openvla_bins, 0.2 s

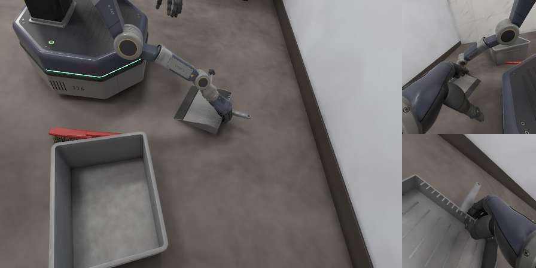R 96 -87 1130, -8 56 83, 96 25 -8, 0, tips 18 49 118, 21 62 125, 5 61 124, -13 62 120, -28 70 109. L -160 -537 1028, -36 83 43, -56 -56 61, 96, tips 15 12 123, 21 -106 124, 4 -106 125, -13 -107 122, -28 -104 102. Camera 921, 19 -52 -83

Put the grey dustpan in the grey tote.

131 118 112 128 128 128 0 128 129 128 128 128 128 128 128 128 128 128 128 128 127 128 128 128 128 128 128 128 255 128 128 128 128 128 128 128 128 128 128 128 128 128 128 128
